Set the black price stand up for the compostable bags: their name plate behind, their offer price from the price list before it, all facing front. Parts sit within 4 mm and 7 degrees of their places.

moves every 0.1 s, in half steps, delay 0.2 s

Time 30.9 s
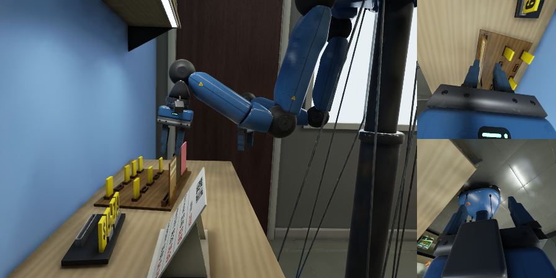C510 R547567585500600500552500585094e619523555 L474547451487599498401487504032e553522457

hold
hold
hold
L503514501501500490500
L504530500501500483500
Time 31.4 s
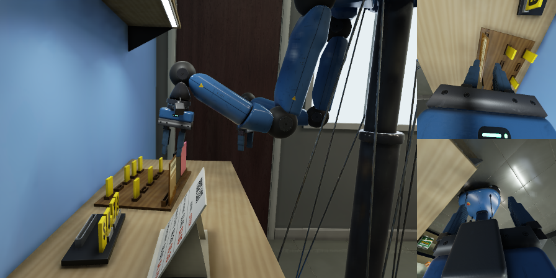C510 R547568585500600500552500585094e619523554 L474548452487599499401487505032e554522457

L504546500501498483500
L504556500501498486500
L502550499
L500534500499500498468
L503518501
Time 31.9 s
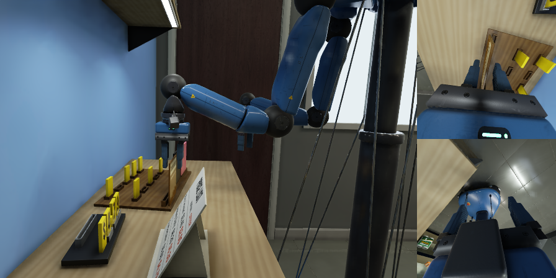C510 R546568585500600500552500585094e619523554 L475559452500600500400500504032e552521457

hold
hold
hold
hold
L500498500
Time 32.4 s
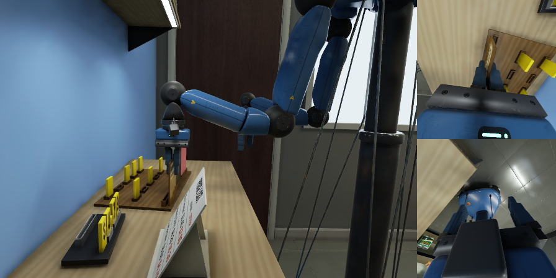C510 R547568585500600500552500585094e619523555 L475563452500600500400500504009e552522457

L500488500
L499474498501500502500
L496450498500500512500
L492428495498500520500
L481422481497498523500
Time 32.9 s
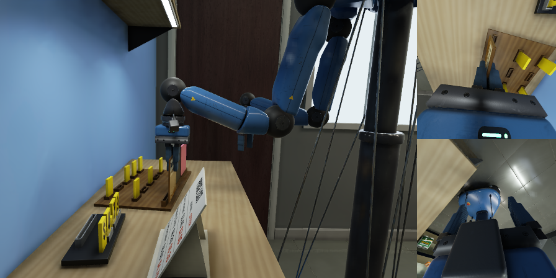C510 R547568585500600500552500585094e619523555 L475560452500600500400500504008e552521457

L470430462498496520500
L453456437497496511500
L441482414497494499500
L434496402499492491500
L433500398501490486500
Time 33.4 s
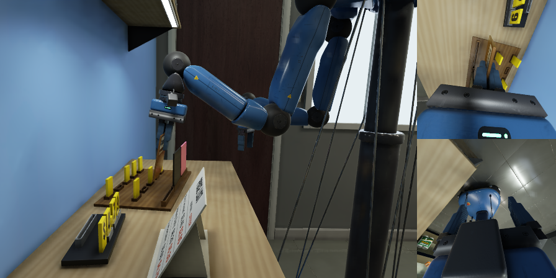C510 R547568585500600500552500585094e619523555 L466542441484599497401484501008e548520455

L434500399503490482500
L437498400505492481500
L436498398503492486500
L436502401501492495500
L441514414500492500500
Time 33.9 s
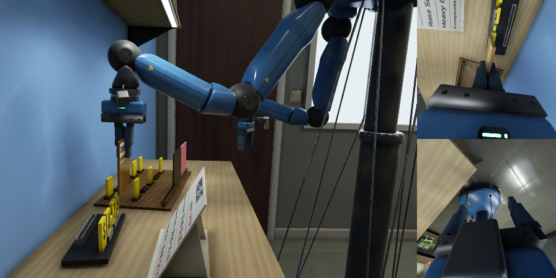C510 R546568585500600500552500585094e619523554 L448542413499600500400499493008e523507441

L451528431498494501500
L470542458498496501500
L486550480
L495540496
L500522500
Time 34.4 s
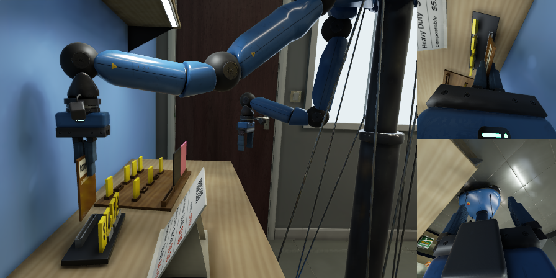C510 R546567584500600500552500585094e619523554 L436548394501600500401501487008e508489428

L501510502
hold
hold
hold
L500502500
L498506501501500502500
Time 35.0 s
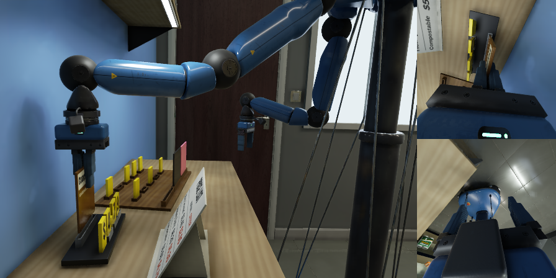C510 R547568585500600500552500585094e619523555 L435554394501600500401500487008e507488428

L498508501
L500510500
L500510500
L502510499
L500510500
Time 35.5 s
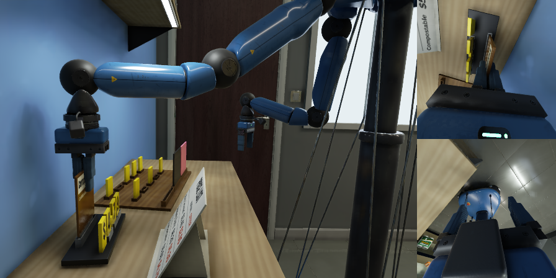C510 R547568585500600500552500585094e619523555 L435556394500600500401500487008e507487427

L500510500
L500510500
L500510500
L500510500
L500508500
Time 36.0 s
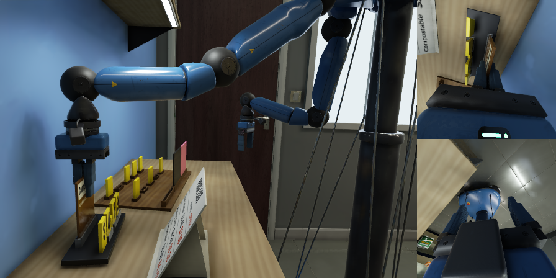C510 R547568585500600500552500585094e619523555 L435560394500600500401500487008e506487427

L500506500
L500504500
hold
hold
L500502500500500500524
